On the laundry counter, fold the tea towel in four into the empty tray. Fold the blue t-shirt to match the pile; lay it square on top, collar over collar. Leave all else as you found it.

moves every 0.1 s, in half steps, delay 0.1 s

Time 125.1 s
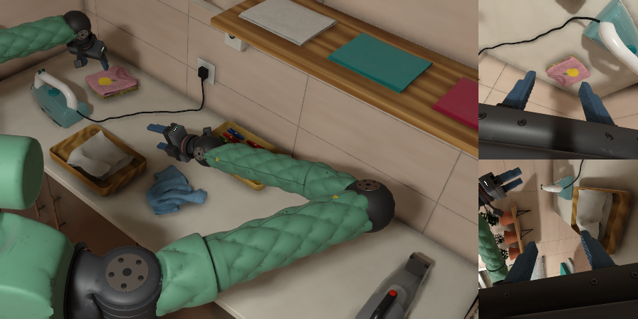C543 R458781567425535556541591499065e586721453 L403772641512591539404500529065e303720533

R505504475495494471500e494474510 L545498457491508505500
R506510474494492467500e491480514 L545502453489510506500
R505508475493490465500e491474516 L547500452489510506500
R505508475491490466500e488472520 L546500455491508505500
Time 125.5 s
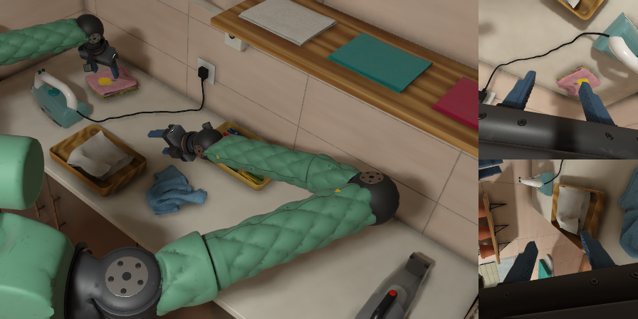C543 R460783563432554550561579499065e586714453 L414772632510594532407498535065e308718534

R505510475492492468500e484472525 L545502453490508503500
R505510475494492467500 L547500452488510504500
R506510474494490467500 L548502454489510506500
R507508476492490468500 L548502454489510506500
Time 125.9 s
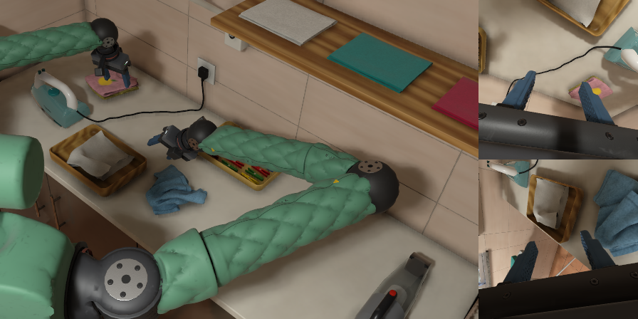C543 R462785558444571543579562500065e584708455 L425774622509597524409498542065e315718536

R505510477490488469500 L549502453491510505500
R505512477488486470500 L546504455491508505500
R504516478487484473500e472472540 L546506455491508505500e555506509
R504518478487484473500 L545506457491510505500e557508508
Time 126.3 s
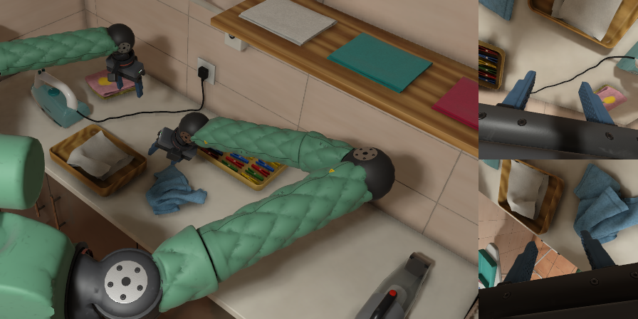C543 R464789553458585531590543504065e580702460 L436775613506598517412497548065e323718537

R503520476487484473500e474492544 L547508456490510503500e560514506
R505524475486482474500e479514541 L549510455490508503500
R505530477486482474500e475514546 L549512455491508505500
R505530479486484474500 L550514457491510505500
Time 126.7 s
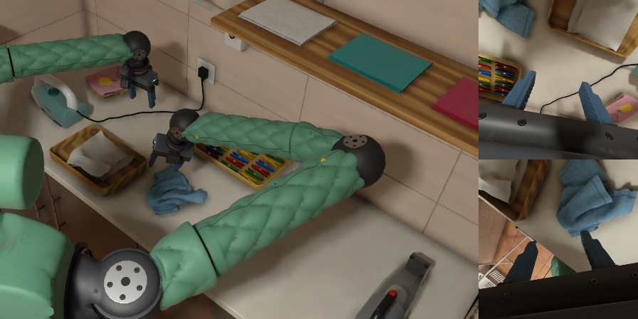C543 R466795548473595517596525513065e576701467 L447778604504599510416498554065e332719538

R502530478486484474500 L548514458493510504500
R503530480487486475500 L541514462493508504500
R501528481490486478500 L537510464492508502500
R502524483492488481500e470510541 L531508469494506501500
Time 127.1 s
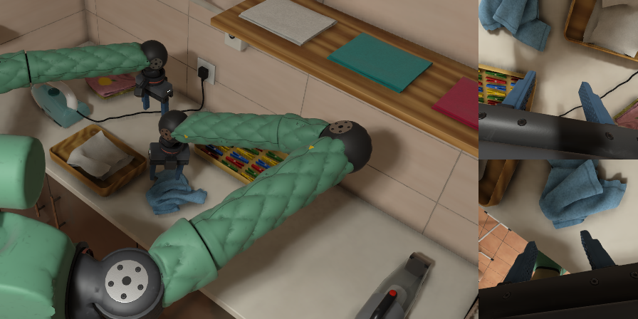C543 R467802544489599506597509523065e569699476 L457782596502600503420499560065e341722539

R502518487491490484500e480522534 L525508475496504502500
R500514491493492488500e484526529 L521508480496504502500
R500510491495496491500e486522524 L515504485496504502500
R499504494497498495500 L508500489
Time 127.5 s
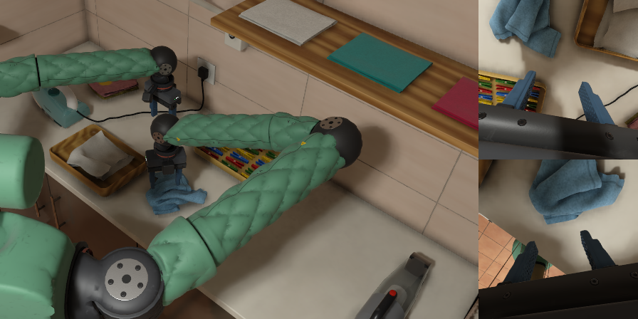C543 R468806542499600500596501528065e567702480 L462784592500600500422500563065e346723539

hold
L498496496
hold
hold
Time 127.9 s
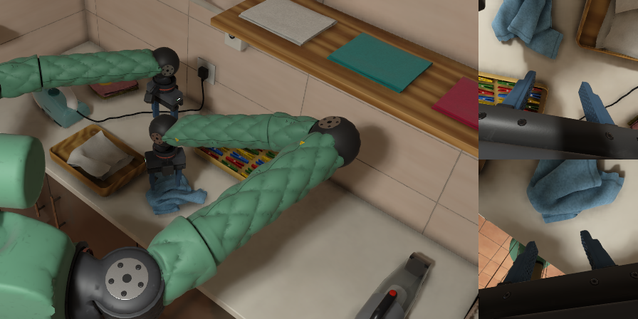C543 R468807542500600500596500529065e566702480 L463784591500600500422500563065e347723539

hold
R496498497 L496498497
R493498499500498500500 L490498499 B500500498
R489496501 L486496499500498500500 B500500497
R487496500502498499500 L484496500 B501500495
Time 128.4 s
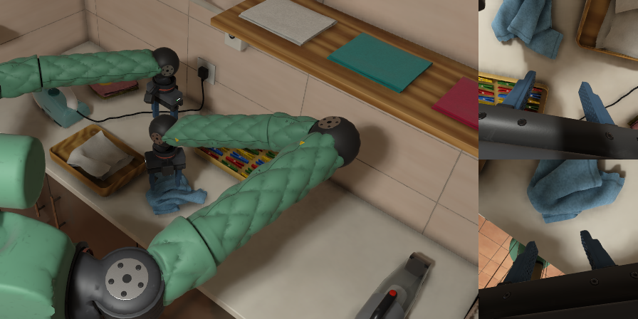C543 R467807542499600500596501529065e566702480 L463784591500600500422500563065e346723539

R482498501502498499500 L480496502500498500500 B501500494
R481498503500496500500 L476496502500496500500e497502499 B501500493
R477496503 L470496503 B501500491
R475496504500496500500e475504529 L466496505500496500500 B502500489
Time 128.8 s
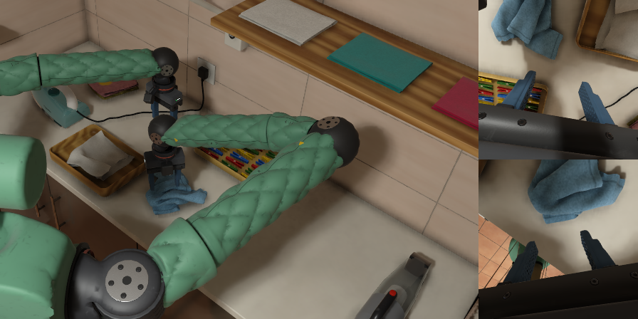C543 R467807542500600500596500529065e566702480 L462784591500600500422500563065e345722541

R471496505500494500500e472500533 L463496504500494500500 B502500488
R469498505500494500500e471506534 L459498504500494500500 B502500487
R466498505500494500500e471506531 L453498505500494500500 B502500486
R463496507500494500500 L451496506500494500500 B502501485
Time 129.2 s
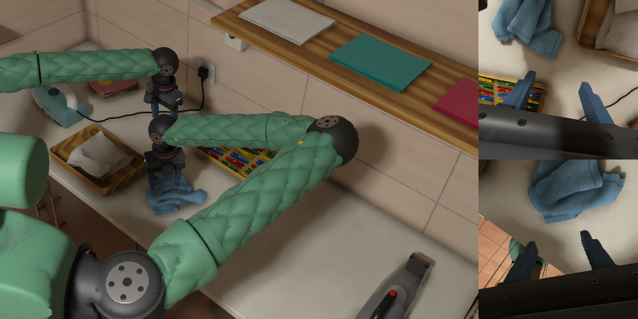C543 R467807543500600500595500530065e565701480 L462784591500600500422500562065e344722544

R459496508500494500500 L448496505500494500500 B502501483
R456496508500494500500 L445496507500494500500 B502500482
R456498508500492500500 L443496508500492500500 B503500481
R456498510502492499500 L442496506500492500500e465504498 B503500480
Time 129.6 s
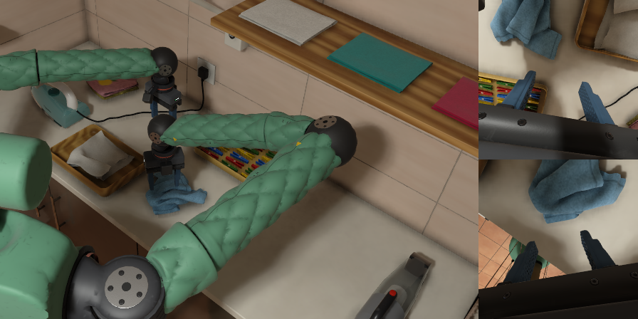C543 R467807542500600500596500530065e564701479 L462784591500600500422500563065e342723548

R452498512502492499500e462506543 L439498508500492500500 B503500480
R448496510500492500500e461506546 L435496510500490500500 B503500479
R447494511500490500500e460504544 L432494509500492500500 B503500478
R447500508500490500500e459508542 L431500508500492500500 B503500478
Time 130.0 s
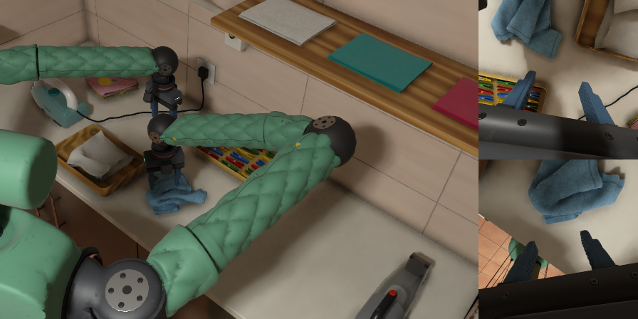C543 R467807542500600500595500530065e563700478 L462784591500600500422500563065e341721553

R445496512500490500500 L430496509500490500500 B503500477
R443496513500490500500 L428494510500490500500 B504501476
R445498512500492500500 L428496510500490500500 B504501476
R443498513500492500500 L427498512500490500500 B503500476
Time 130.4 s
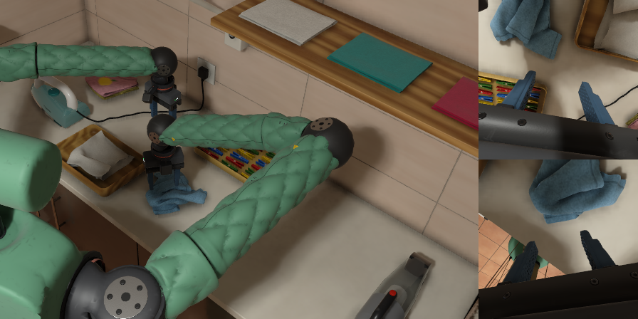C543 R467807543500600500596500530065e561700477 L461784591500600501422500562065e339721558

R443496513500490500500 L428498510500490500500 B503500476
R444496510501490502500 L427496508500490500500 B504500475
R446498509501490502500e459510542 L430496509498490501500e451506494 B503500476
R447498511500490500500 L430498509498490501500e453500493 B503500476
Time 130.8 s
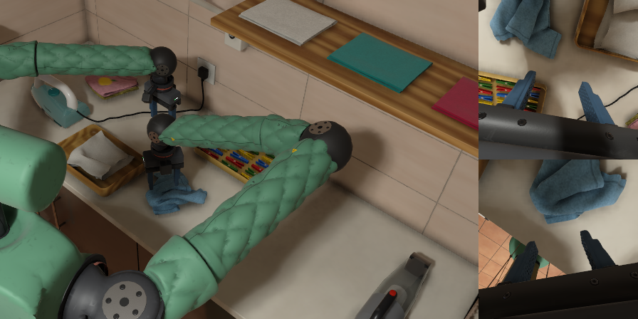C543 R466807543500600499595501530065e560701474 L461784591500600500422500562065e337722563

R446496513502490499500 L430496509500490500500 B504500476
R447498511502490499500 L430496509500492500500 B504501476
R448498510500490500500 L432498509500492500500 B503501477
R451498511500492500500 L436498507500490500500 B503500478
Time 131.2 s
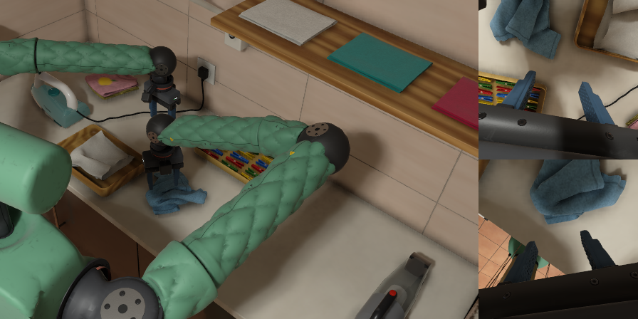C543 R466807543500600500595500530065e559702473 L461784592501600500422500563065e336722567

R451496511501492502500e465512537 L438496507500490500500 B503500478
R452496508501490502500 L440496507501492502500 B503500478
R456496508500492500500 L442496506501492502500 B503500480
R456498508500492500500 L442498506500492500500 B503500480
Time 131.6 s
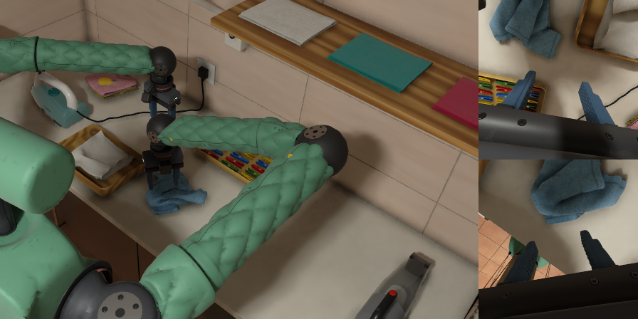C543 R466807543500600500595500530065e558702471 L461784592500600501422500562065e336722570

R457498509500492500500 L445496507500492500500e464500492 B503500480
R459498508500494500500 L448496505498492501500 B502501482
R463498507501494502500 L451494506500494500500 B502501484
R463496504501494502500 L454496502500494500500 B502500484
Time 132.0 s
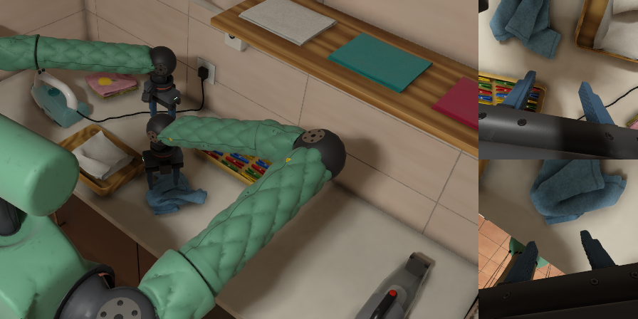C543 R466807543500600500595500530065e557703469 L461784592501600500422500562065e335722573

R468496504502494499500 L458498502501494502500 B502500485
R472496504502494499500e472508529 L462498502501494502500 B502500486
R475498504500494500500e478506523 L465496503500496500500 B502500488
R475498504 L468496504500496500500 B502500489
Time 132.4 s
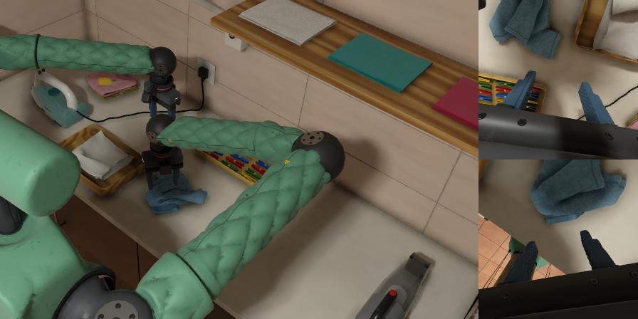C543 R466807543500600500595500530065e556703468 L461784591500600500422500562065e335722575

R477498503500496500500 L472498504500496500500 B501500490
R483496502 L478496501500496500500 B501500492
R487496500500498500500 L481496499 B501500494
R488496499500498500500 L486496499500498500500 B501500495
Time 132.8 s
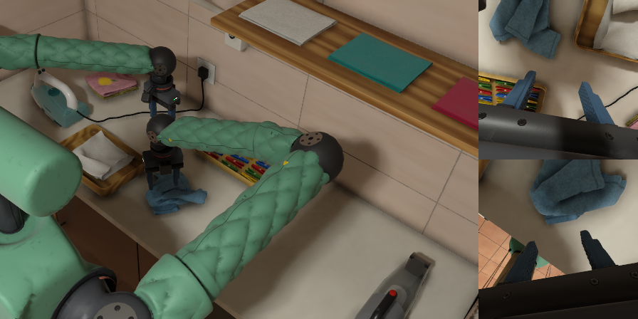C543 R466807543500600500595500530065e555703467 L461784592500600500422500562065e335723576

R492498498 L490496499 B501500496
R496498497 B500500498
L498496496
L498496496
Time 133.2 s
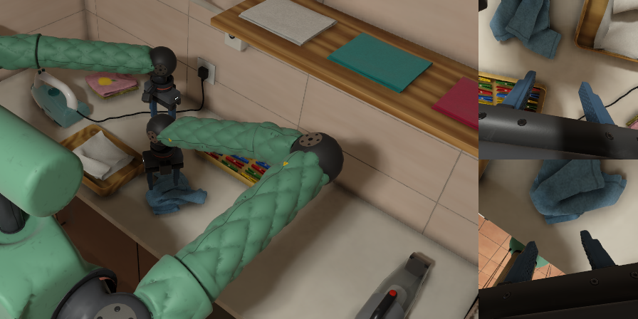C543 R466807543500600499596500529065e555703467 L461784592500600500422500562065e335723576

R501496497
hold
hold
R501498497500500500493
R503504496
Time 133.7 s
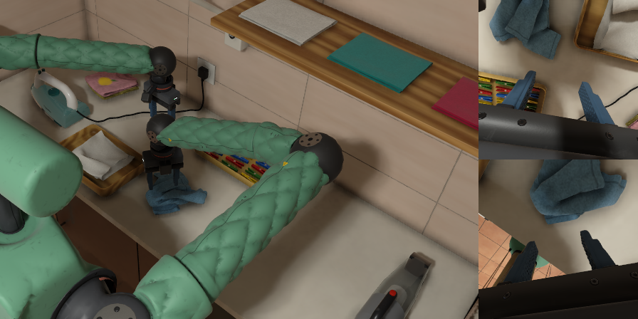C543 R466807543500600499596500529065e555703467 L461784592500600500422500562065e335723576

R502510495
R503524494
R504536495
R506544494500502500500
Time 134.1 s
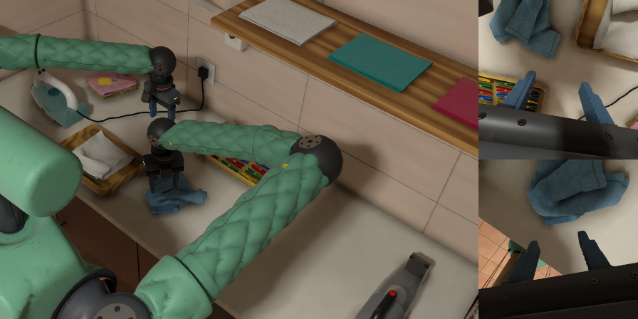C543 R467812542500600499596500530058e555707467 L461784592500600500422500562065e335723576

R507546496
R505548497503502501500
R503550496
R501548497
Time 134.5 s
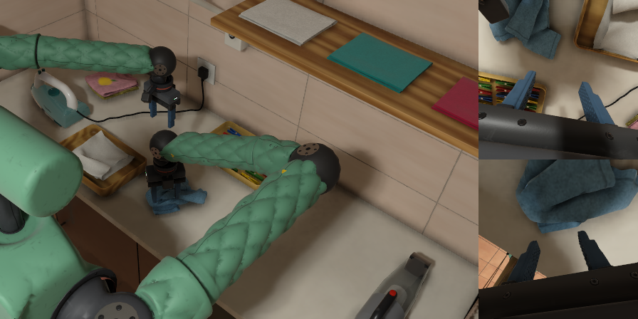C543 R468823542500600500596500528058e556714468 L461784592500600500422500562065e335723576

R501548497e488540516
R502546499e484538518
R498538501
R499526498
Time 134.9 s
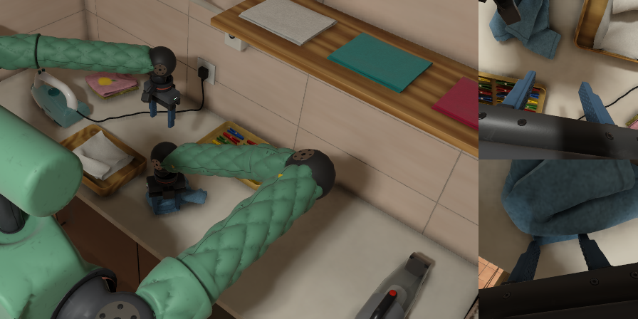C543 R468834543500600500596500528058e554720470 L461784592500600500422500562065e335723576

R501516497
R501506497
hold
hold
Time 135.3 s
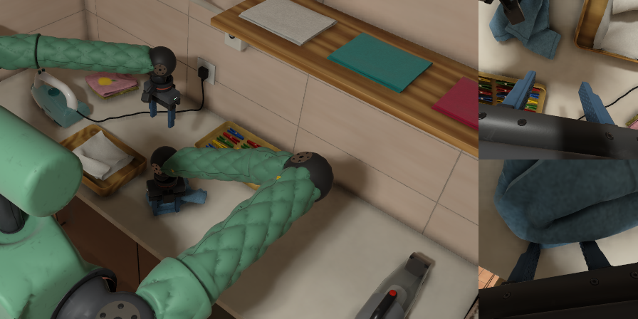C543 R468836543500600500596500528058e554721471 L461784591500600500422500562065e335723576

hold
R499500498500502500490
R499500498500502500490
R501500497500500500490
R501500497500500500492
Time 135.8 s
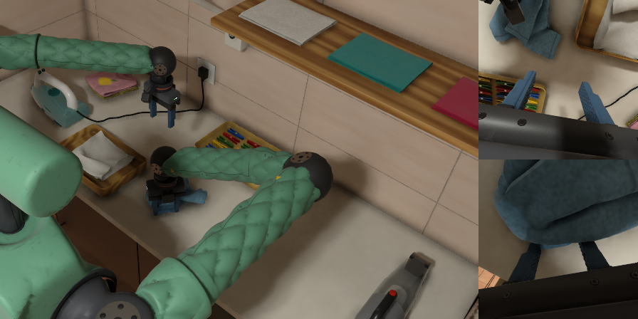C543 R468836543500600500596500528048e554721471 L461784592500600500422500562065e335723576

hold
hold
R500500496500500500503
hold
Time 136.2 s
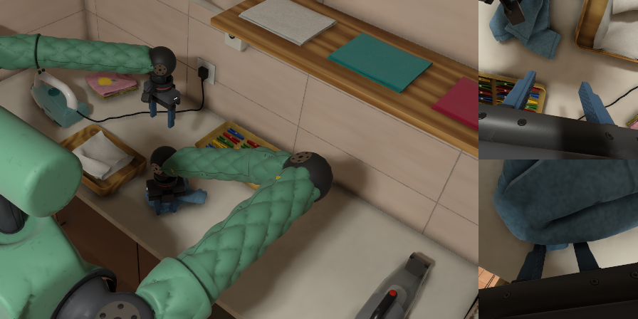C543 R468836543500600500596500528040e554721471 L461784592500600500422500562065e335723576

hold
R501500497
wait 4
R501500497500500500490
R501500497500500500490
R501500497500500500490
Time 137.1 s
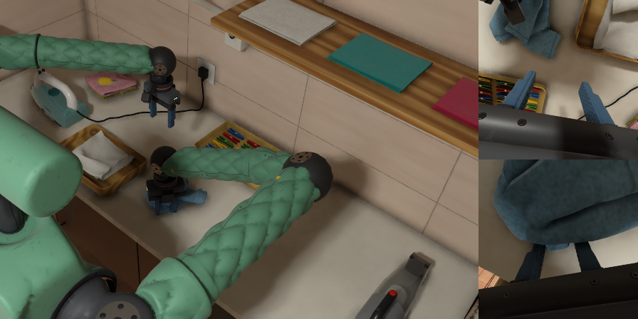C543 R468836543500600500596500528042e554721471 L461784592500600500422500562065e335723576

R501500497500500500490
hold
hold
hold
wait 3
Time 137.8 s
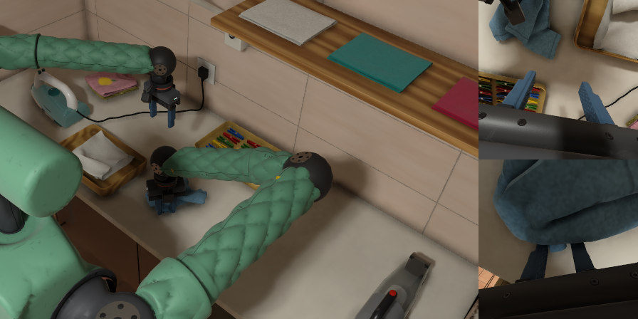C543 R468836543500600500596500528024e554721471 L461784592500600500422500562065e335723576

R500500496500500500504
hold
hold
hold
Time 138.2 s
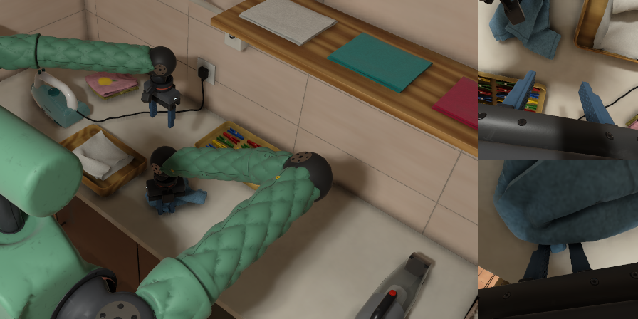C543 R468836543500600500596500528028e554721471 L461784592500600500422500562065e335723576

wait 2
R501500497500500500490
R501500497500500500490
R501500497500500500490
R501500497500500500490
hold
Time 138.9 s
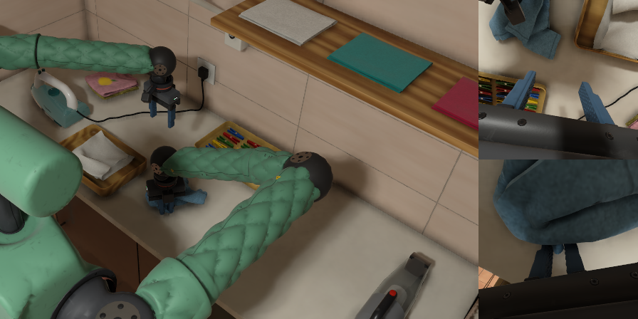C543 R468836543500600500596500528018e554721471 L461784592500600500422500562065e335723576

hold
hold
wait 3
R500500496500502500494
R500500496500502500494
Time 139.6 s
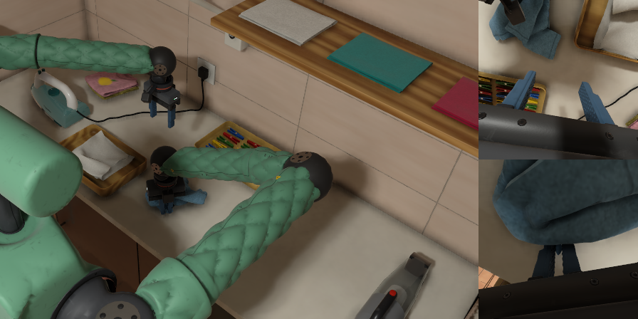C543 R468836543500600500596500528011e554721471 L461784592500600500422500562065e335723576

R501500497500500500494
hold
hold
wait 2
R501500497500500500490
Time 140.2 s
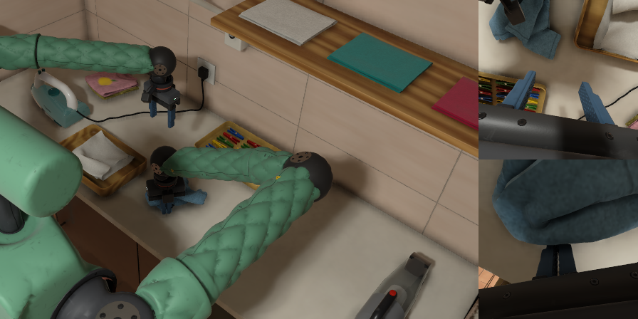C543 R468836543500600500596500528004e554721471 L461784592500600500422500562065e335723576

hold
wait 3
R500500496503500501500 L503502496500500500493
R500498496508500502500 L506508494500502500500
R502496495514498504500 L511518494500504500500
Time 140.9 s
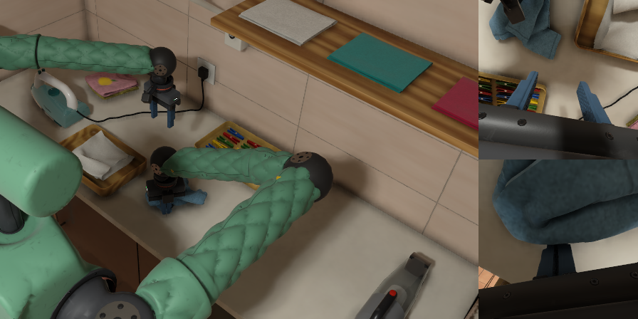C543 R468836543500600503596500528003e554721470 L461785591500600500422500563058e336723576

R502494492518498504500 L516528491500506500500
R502490492525496505500 L519540490500508500500
R501488493529496507500 L522548490500510500500
R500488496532496508500 L522554490501510502500
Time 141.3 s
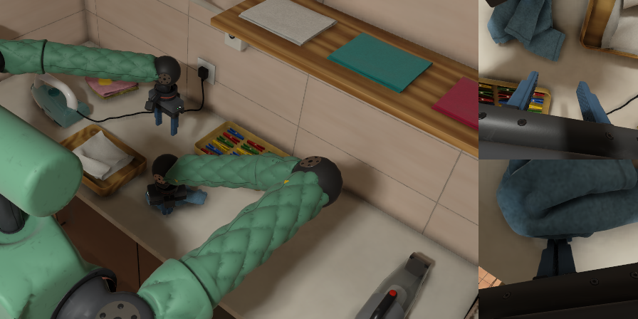C543 R468835542495598520595498530003e560720465 L465795590500600499426501567058e340727577

R500490496529494507500e526516472 L519556492503510501500e534522504
R500492496521494505500e517512482 L518560490502510499500
R500494496510496501500 L515558490500508500500
R500494496506496499500 L513562491500506500500e530528504
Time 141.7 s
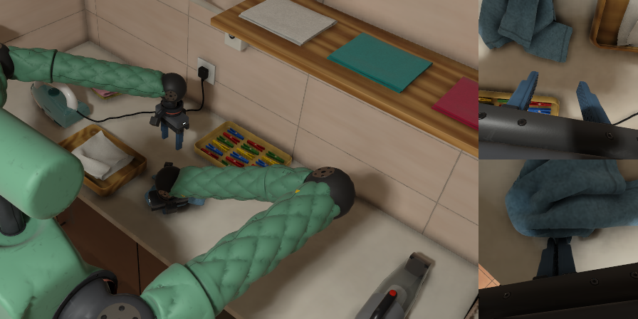C543 R468834542491593535594496534003e565722460 L469808589500600500431500572058e345733578

R500494496504496500500 L511560492500506500500
R500496496504496500500 L511562492500506500500
R502498495504494500500 L510564493500506500500
R500496496504496500500 L506560494502504499500
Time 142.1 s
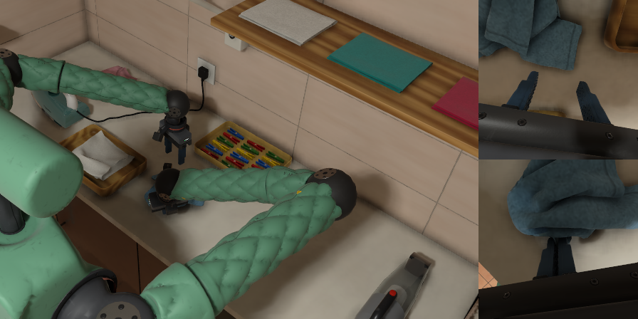C543 R469833542490592537593495537003e566722459 L472823588499600500435500576058e349738579

R500496496504498500500 L502556495502504499500
L501550497e521524500
L499540498
R499498498 L501524497
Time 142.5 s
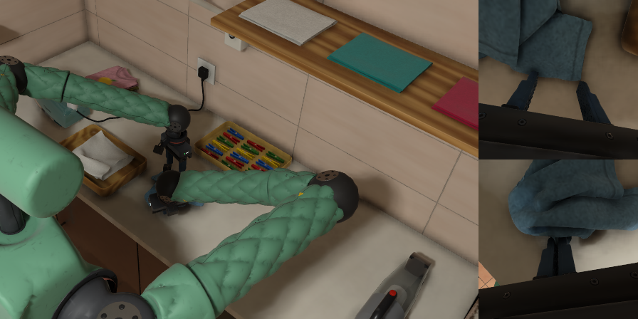C543 R469833541490591539592494538003e566722458 L472834588500600500436500577058e351743578

L500514496
hold
hold
L499502498
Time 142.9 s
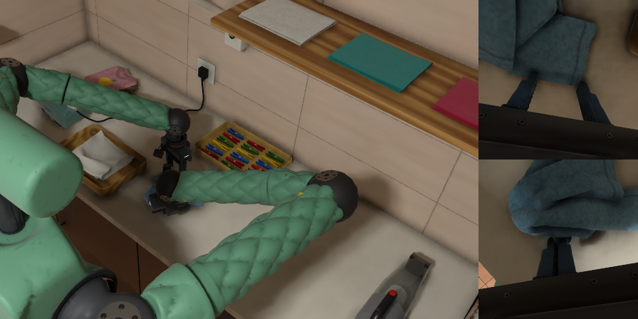C543 R468833541490591539592494538003e566722458 L472836588500600500436500577058e351744578

hold
R504498495
hold
hold
R500498496
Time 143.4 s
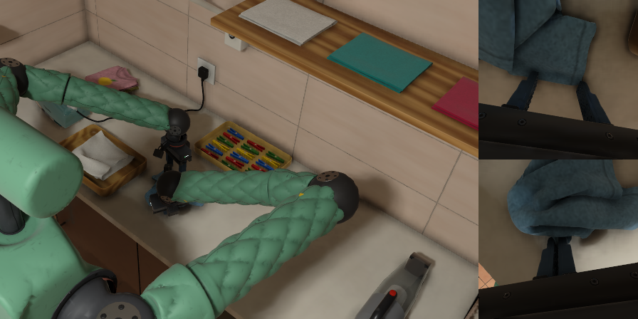C543 R469833541490592539592494538003e567722458 L472836588500600500436500577058e351744578

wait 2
L499494498
L500488496
L498484492
L498484488
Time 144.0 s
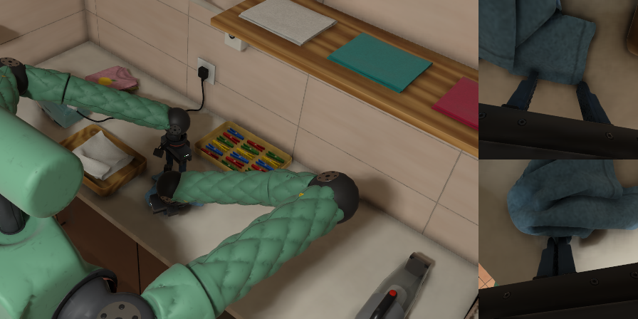C543 R469833541490592539592494538003e567723458 L472835587500600500436500577058e351743578

L498492483
L498502483
L499510489
L499512494
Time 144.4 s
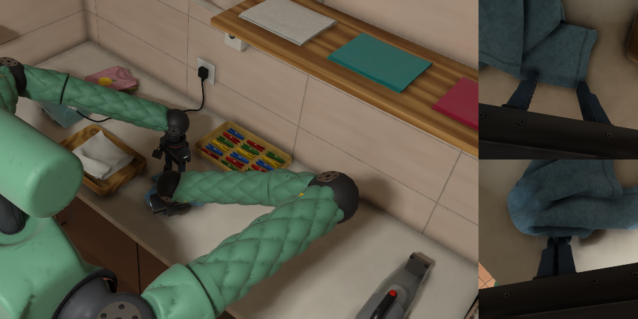C543 R469833541490591539592494538003e567722458 L472835585500600500436500577058e350744578

L500508496
hold
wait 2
L501504497500500500490
L501504497500500500490
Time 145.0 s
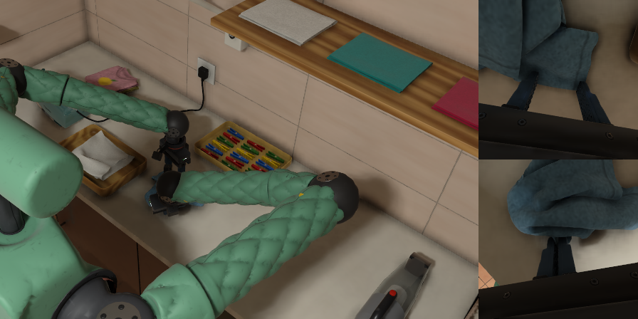C543 R469833541490592539592494538003e567723458 L472836585500600500436500577058e350744578

L499502498501500502490
L499502498503500501490
hold
L499502498500500500497
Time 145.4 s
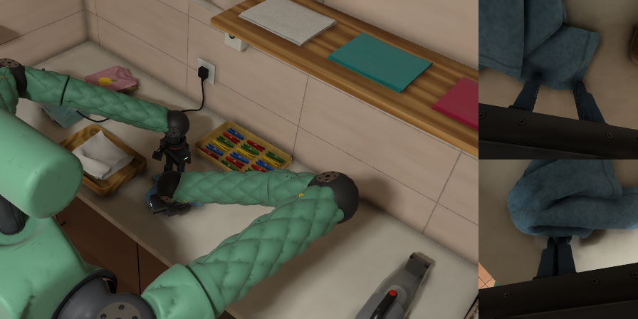C543 R469833541490592539592494538003e567723458 L472836584500600500436500577039e350744578

L499502498500500500504
hold
hold
hold
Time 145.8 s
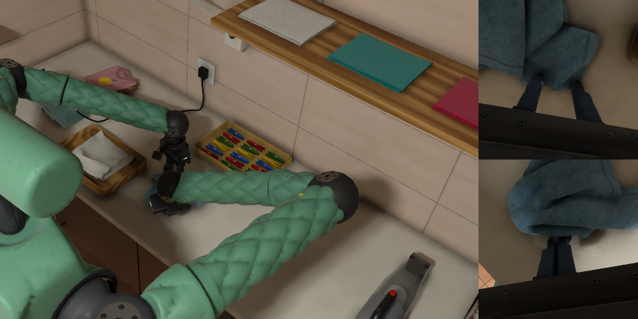C543 R469833541490592539592494538003e567723458 L472836585500600499436501577043e350744578

L499502498503500501490
L499502498503500501490
L498502496501500502490
L498504496500500500492
hold
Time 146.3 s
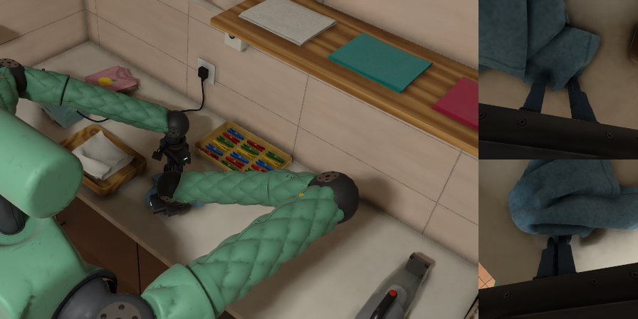C543 R469833541490592539592494538003e567723458 L472836584500600500436501577029e350744578

R499498498 L499502498
hold
hold
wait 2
L499502498501500502490
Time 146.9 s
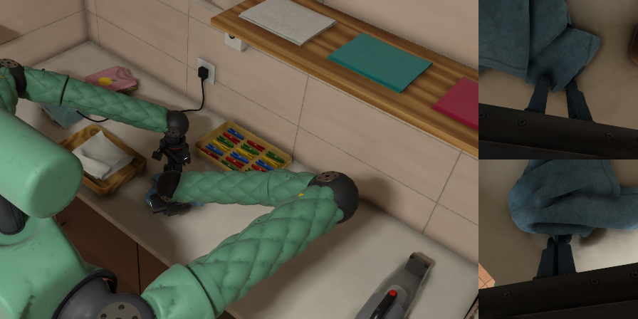C543 R469833541490592539592494538003e567723458 L472836584501600499436501577025e350744578

L499502498501500502490
L499502498503500501495
hold
hold
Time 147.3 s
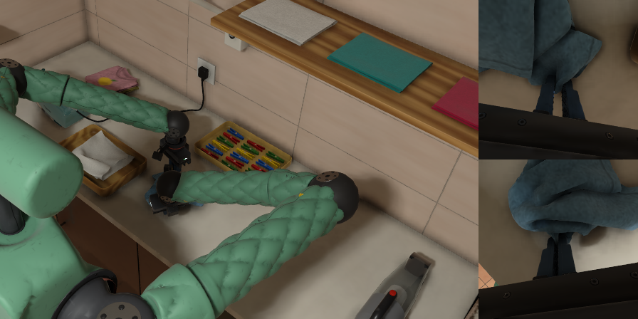C543 R469833541490592539592494538003e567723458 L472836584500600500436500577012e350744578

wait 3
L499504498500500500494
L499504498500500500494
L499502498500500500495
hold
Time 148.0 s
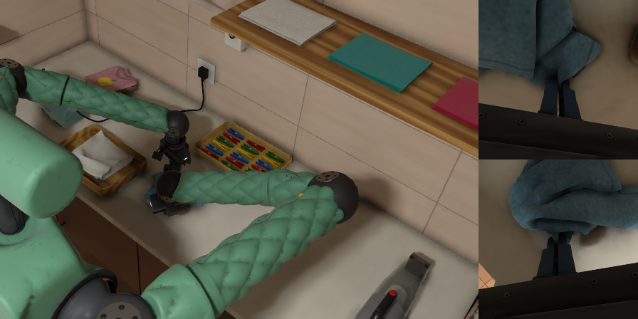C543 R469833541490591539592494538003e567723458 L472836584500600499436501577005e350744578

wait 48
R500496496500498500500
R500494496500496500500 L499500498
R501492497499494498500 L499496498503498501500
R501490497500492496500 L499490498
